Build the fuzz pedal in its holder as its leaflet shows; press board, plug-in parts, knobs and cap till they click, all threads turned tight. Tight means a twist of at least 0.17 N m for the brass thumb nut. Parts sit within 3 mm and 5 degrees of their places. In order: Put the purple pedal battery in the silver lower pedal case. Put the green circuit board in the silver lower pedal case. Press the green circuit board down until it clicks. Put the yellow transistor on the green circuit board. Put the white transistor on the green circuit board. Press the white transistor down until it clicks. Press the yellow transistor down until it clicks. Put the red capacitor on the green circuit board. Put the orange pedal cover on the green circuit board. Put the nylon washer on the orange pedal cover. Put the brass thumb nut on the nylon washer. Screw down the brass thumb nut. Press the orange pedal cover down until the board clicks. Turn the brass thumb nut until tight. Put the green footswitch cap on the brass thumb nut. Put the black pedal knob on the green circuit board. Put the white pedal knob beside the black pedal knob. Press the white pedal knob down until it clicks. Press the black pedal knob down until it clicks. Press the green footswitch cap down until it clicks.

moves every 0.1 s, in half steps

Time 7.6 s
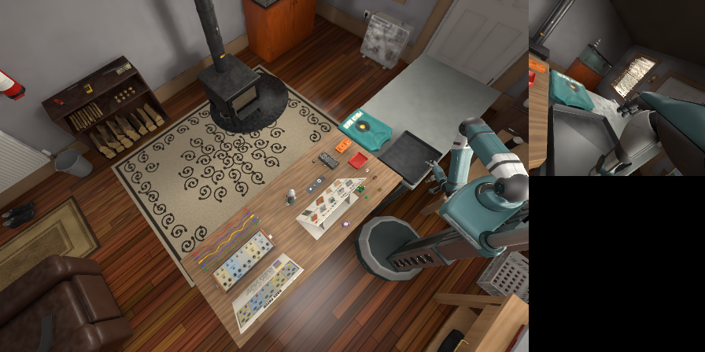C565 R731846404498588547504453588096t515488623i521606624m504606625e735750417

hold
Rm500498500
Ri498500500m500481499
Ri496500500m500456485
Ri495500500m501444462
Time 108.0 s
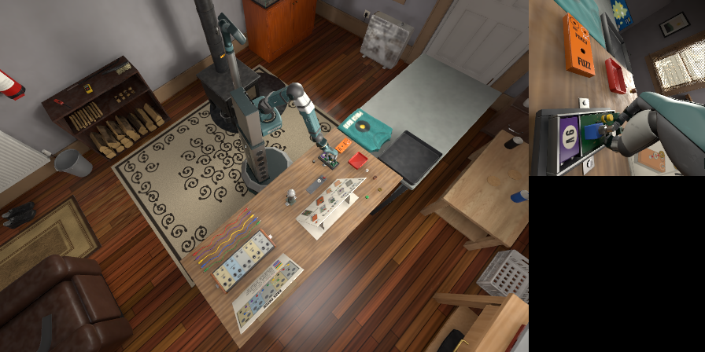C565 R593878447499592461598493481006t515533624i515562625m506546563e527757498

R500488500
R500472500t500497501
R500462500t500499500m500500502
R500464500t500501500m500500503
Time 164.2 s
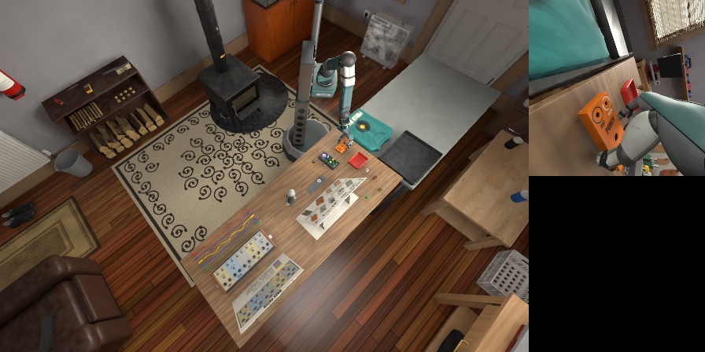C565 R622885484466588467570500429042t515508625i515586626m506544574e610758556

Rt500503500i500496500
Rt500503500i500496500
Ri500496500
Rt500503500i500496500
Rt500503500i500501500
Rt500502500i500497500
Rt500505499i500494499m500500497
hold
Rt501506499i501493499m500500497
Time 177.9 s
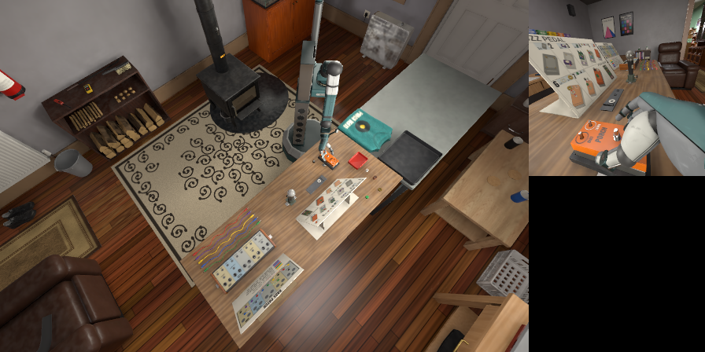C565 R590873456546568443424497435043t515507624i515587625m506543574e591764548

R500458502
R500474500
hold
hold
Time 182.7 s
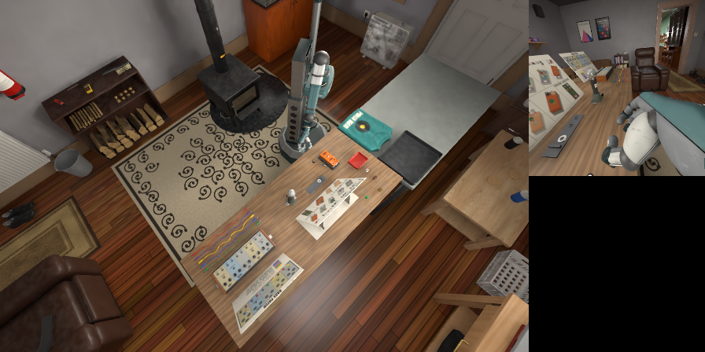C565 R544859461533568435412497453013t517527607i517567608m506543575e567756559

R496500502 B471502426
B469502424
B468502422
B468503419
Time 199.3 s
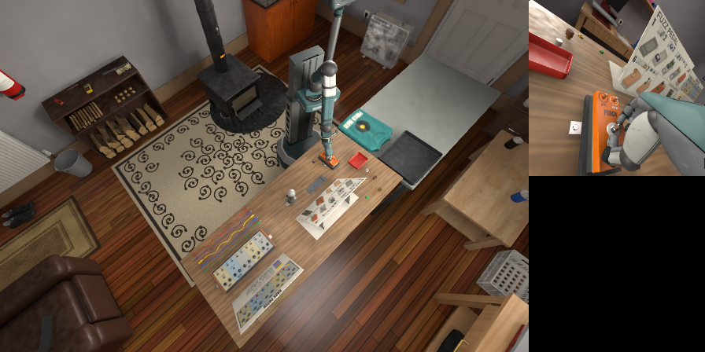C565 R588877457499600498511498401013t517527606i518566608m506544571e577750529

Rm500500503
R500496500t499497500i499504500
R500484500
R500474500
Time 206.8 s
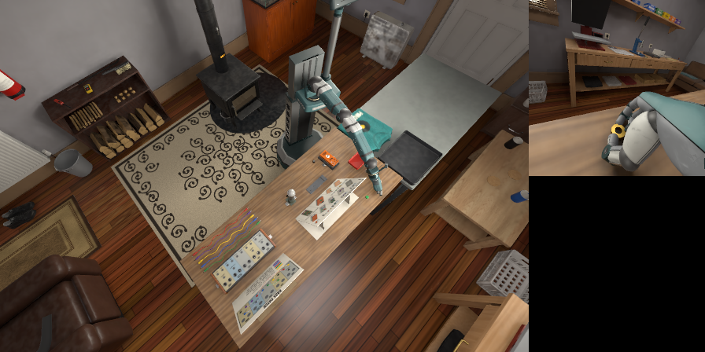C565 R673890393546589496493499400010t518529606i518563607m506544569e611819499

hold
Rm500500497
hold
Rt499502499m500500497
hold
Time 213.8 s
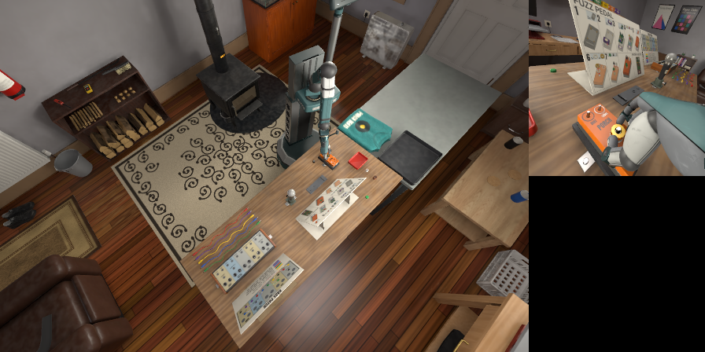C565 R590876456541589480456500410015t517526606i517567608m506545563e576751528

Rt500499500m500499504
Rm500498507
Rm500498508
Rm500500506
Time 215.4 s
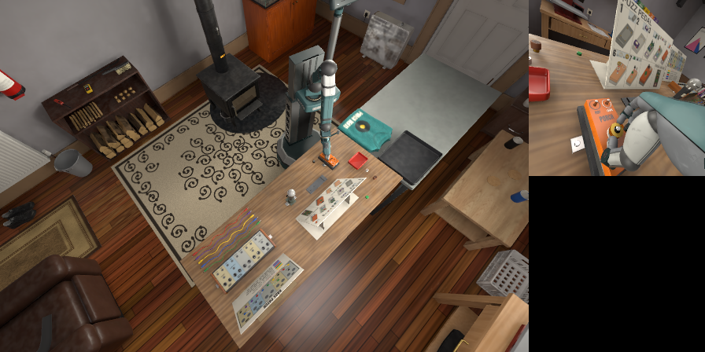C565 R589876457517598497486500401016t517525606i517568608m506544574e576749530

R500500500502474520500
R500502502500474518500
R500502502500474518500
R500502500499480514500
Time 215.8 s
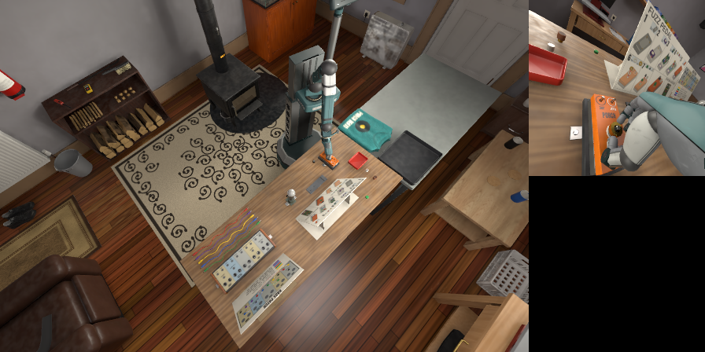C565 R589876457503600499506499400016t517525606i517568608m506544574e577749531

hold
R500502500500498502500
hold
hold
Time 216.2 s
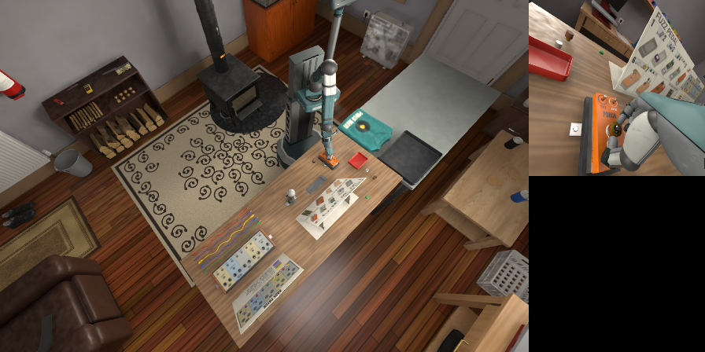C565 R588876457500600499511499401016t517525606i517568608m506544574e577749531

Rt501505500i501494500
hold
Rt500505500i500497500
R500504502i500501499
hold
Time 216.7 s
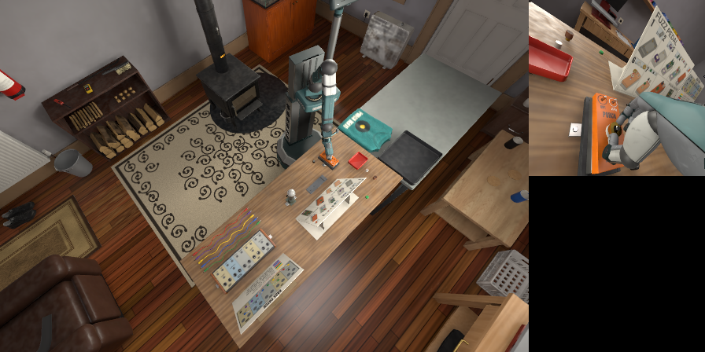C565 R588876457500600499510499401010t518531607i517566608m506544574e577749531

Rt500498499i501496498
Rt500499499i501492498m500500498
Rt500501499m500500497
Rm500500497
Rt500502499m500500497
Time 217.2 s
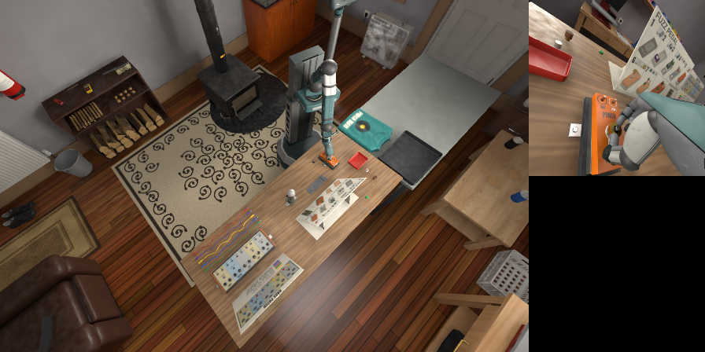C565 R588876457500600499510499401009t517530606i518564608m506544571e577749530

Rm500500497
Rm500500497
Rm500500497
Rm500500497
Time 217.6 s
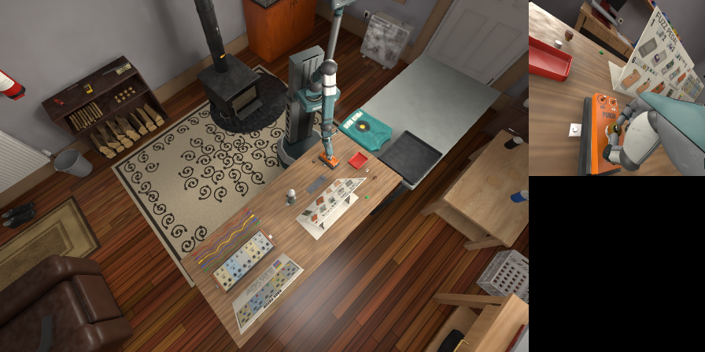C565 R588876457500600499510499401009t518530606i518564608m506544567e577749531

Rm500500497
Rm500500497
hold
hold
Rm500501498
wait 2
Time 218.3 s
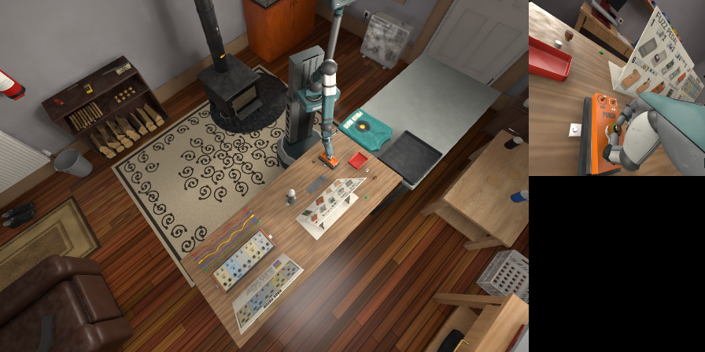C565 R588876457500600499510499401009t518530606i517564608m506545563e577749531

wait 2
Rt500502499i500499499m500500501
Rt500498500i500504500m500500502
Rt499497500i501505500m500500503
Rt495498500i506503500m500500503
Rt490500500i510499500
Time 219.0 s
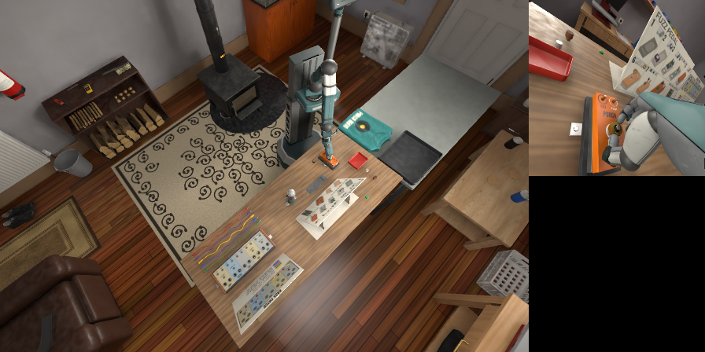C565 R588876457500600499510499401014t516528606i519569608m506545565e577749531

Rt488502500i512496500m500500502
Rt490503500i508494500
Rt496505500i502494499m500499502
Rt502507499i497493498
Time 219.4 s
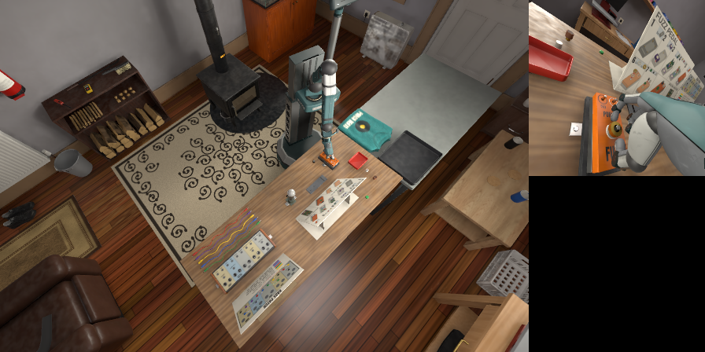C565 R588876457500600499511499401008t504531606i530563608m506544567e577749531

Rt505508499i495492498
Rt506505499i496494498
hold
Rt506502499i496495498m500500501
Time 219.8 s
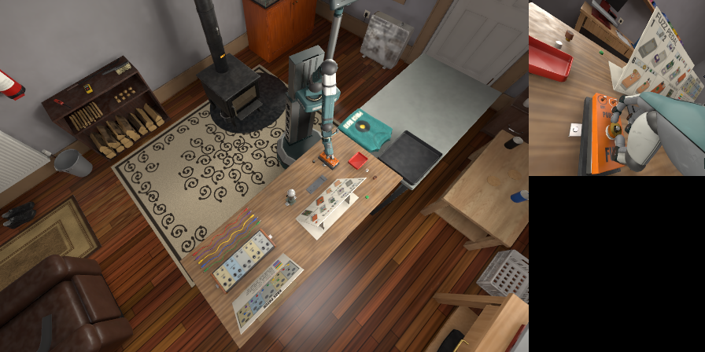C565 R589876457500600499511499401003t507535606i528562609m506544568e577749531

Rt506502499i495496498
Rt507502498i494496497
Rt507502498i494496497
Rt507502498i494495497
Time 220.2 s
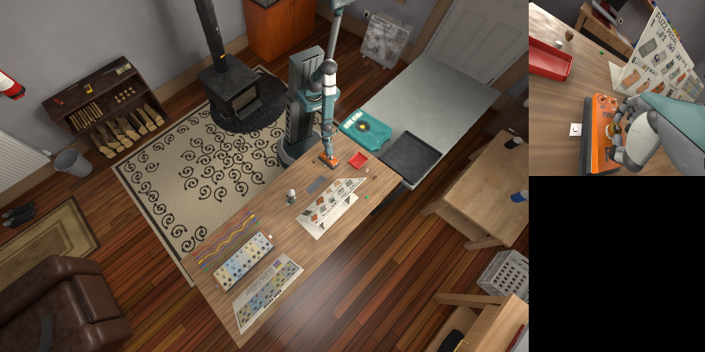C565 R588876457500600499511499401006t512533606i523565609m506544569e577749531

Rt507503498
Ri497493497
Rt503498499i498500499
Rt502497499i499503499
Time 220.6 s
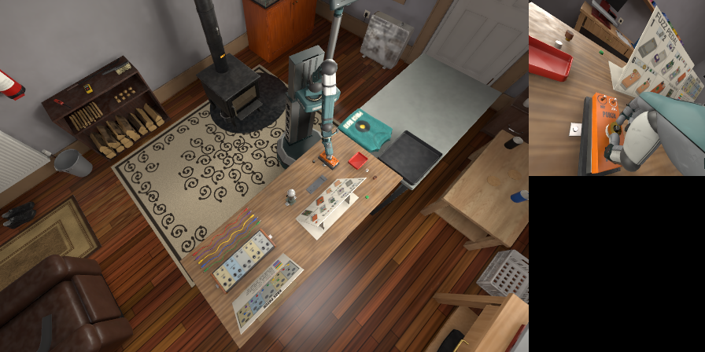C565 R588876457500600499510499401008t517531606i517565609m506544569e577749531

Rt501496500i501504500
Rt497497500i504502500
Rt492499500i509500500
Rt488502500i511497500
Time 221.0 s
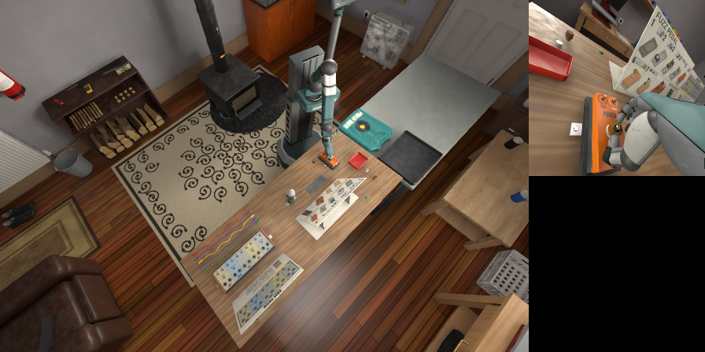C565 R588876457500600499510499401014t514528606i521569609m506544569e577749531

Rt488503501i510495500
Rt494504500i505494499
Rt500506500i499493499
Rt505508498i496492498
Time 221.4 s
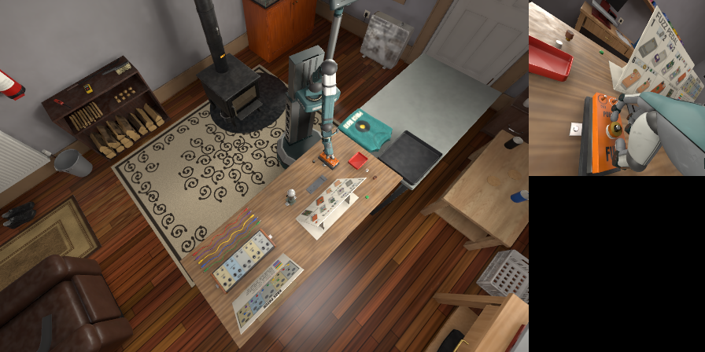C565 R588876457500600499511499401006t504532606i530562608m506544569e577749531

Rt506507499i495493498
Ri496495498
Rt505503499
Rt505502498i495496497
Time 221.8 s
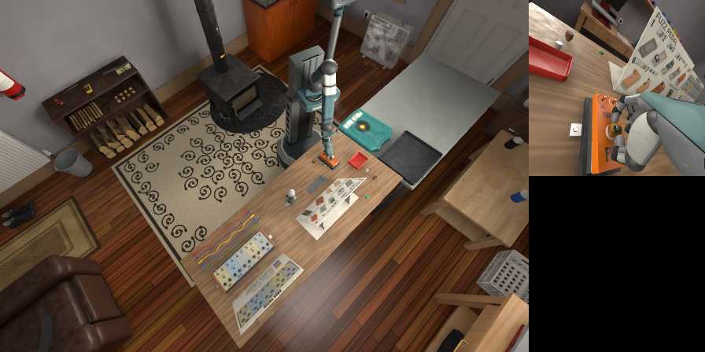C565 R589876457500600499511499401003t507535606i528562609m506544569e577749531

Rt507502498i495496497
Rt507502498i494496497
Rt507502498i494495497
Rt507502498i495494497
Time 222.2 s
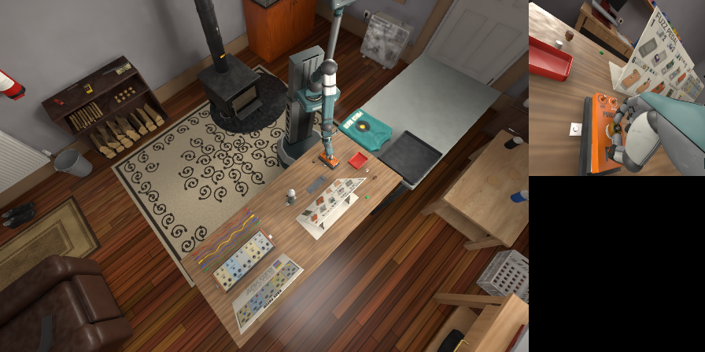C565 R588876457500600499511499401006t512533606i522565609m506544569e577749531

Rt506503498i496493497
Rt504497500i498499499
Ri499501499
Rt502496500i500504500
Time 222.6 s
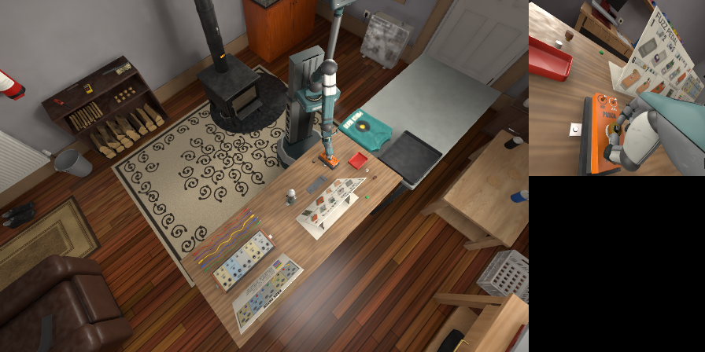C565 R588876457500600499510499401010t517530606i518566609m506544569e577749531

Rt499497500i502503500
Rt494498500i506501500
Rt489501500i511498500
Rt487503500i511495500
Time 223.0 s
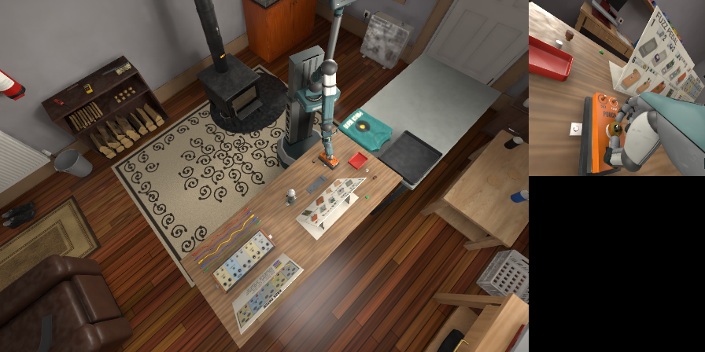C565 R588876457500600499510499401013t512528606i524568609m506544569e577749531

Rt491504500i507494500
Rt498506499i501494499
Rt504507499i497493498
Rt505508499i495492498
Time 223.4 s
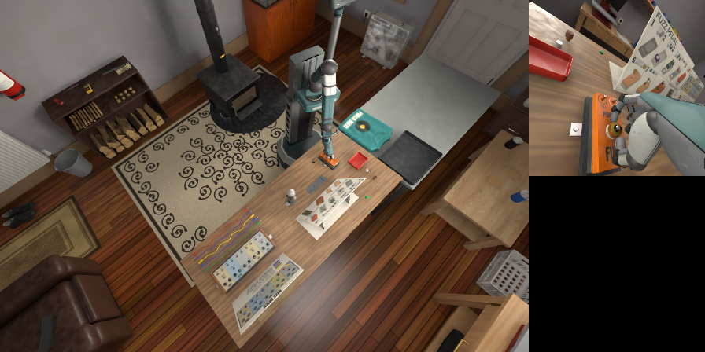C565 R588876457500600499510499401004t505534605i530562608m506544569e577749531

Rt505504499i496494498
Ri496495498
Rt505502498i495495497
Rt506502498i495496497
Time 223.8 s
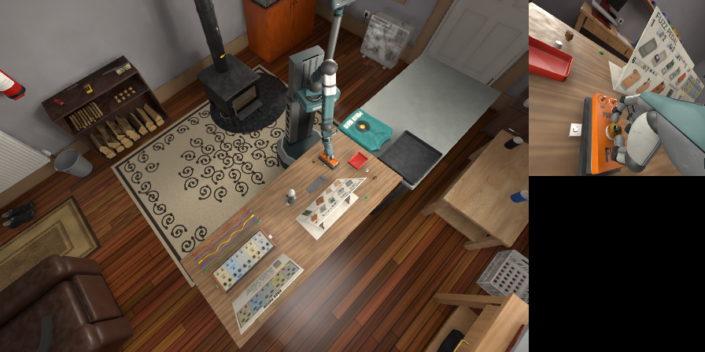C565 R589876457500600499511499401004t508534606i527562609m506544569e577749531

Rt507502498i494496497
Rt508502498i495495497
Rt508502498i495494497
Ri496493497
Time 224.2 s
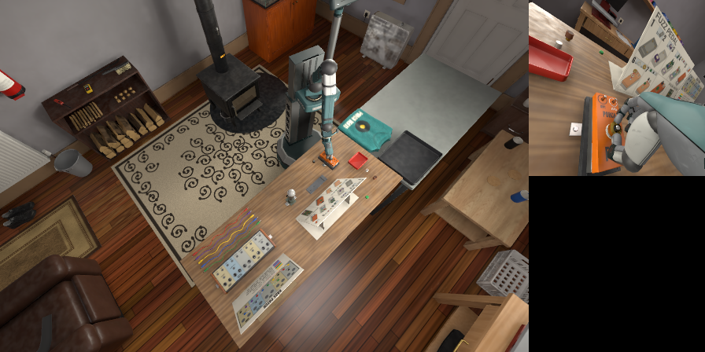C565 R588876457500600499510499401007t514533606i521565609m506544569e577749531

Rt505503498i497493497
Rt503498500i498500499
Rt502496499i499503499
Rt501496500i501504499
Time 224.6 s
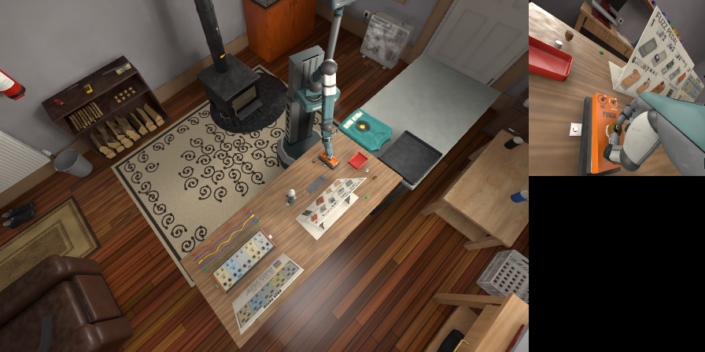C565 R588876457500600499510499401010t517530606i517567609m506544569e577749531

Rt496497500i505502499
Rt490500500i509499500
Rt487502500i511496500
Rt490504500i509495500
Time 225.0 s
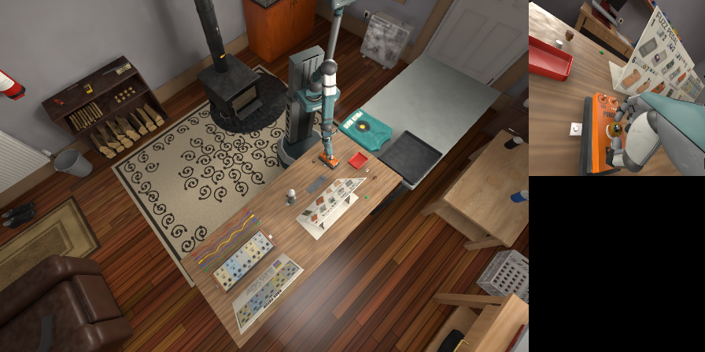C565 R588876457500600499510499401013t511528606i524568608m506544569e577749531

Rt496505500i504494500
Rt502507499i499493499
Rt505508499i496492498
Rt505506499
